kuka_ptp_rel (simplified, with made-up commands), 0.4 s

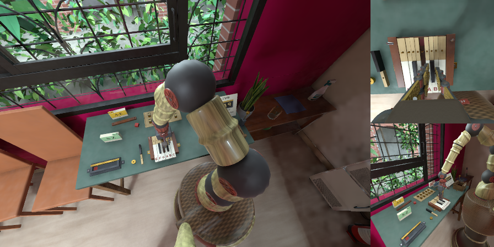R joints -12 1 44 110 0 24 26, 431 86 70, 0 0 -100, -24 -97 0, 17. Torso joints 247. Base. Camera 39 159 905, 47 -26 -84, -48 -88 0

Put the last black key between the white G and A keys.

PTP_REL {A1 -4.77, A2 0.36, A3 -2.19, A4 -1.90, A5 -0.13, A6 3.81, A7 4.89}
GRIP(31.8)
